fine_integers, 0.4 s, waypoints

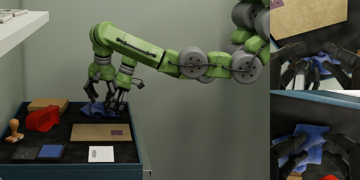R 625 -19 32, 32 11 -94, -31 95 0, 27, tips 18 -21 147, 18 21 147, -18 21 146, -18 -21 147. L 656 114 109, 7 -31 -95, 98 -15 12, 27, tips 19 22 146, 18 -22 147, -18 -21 147, -18 21 146. Camera 483 1643 518, 3 -97 -24, -100 -4 2
62542,-1867,3221,-4395,27641,810,2662,1789,-2149,14678,1842,2113,14669,-1842,2123,14644,-1842,-2132,14660,65611,11437,10876,21834,18316,-2075,2742,1880,2178,14628,1842,-2164,14660,-1842,-2127,14675,-1842,2137,14647

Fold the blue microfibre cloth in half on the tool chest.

62540,-1822,2283,-4325,27534,719,2734,1883,-2160,14578,1842,2107,14663,-1842,2046,14647,-1842,-2142,14655,65614,11452,10877,21727,18495,-2029,2765,1879,2209,14698,1842,-2229,14670,-1842,-2115,14680,-1842,2125,14652
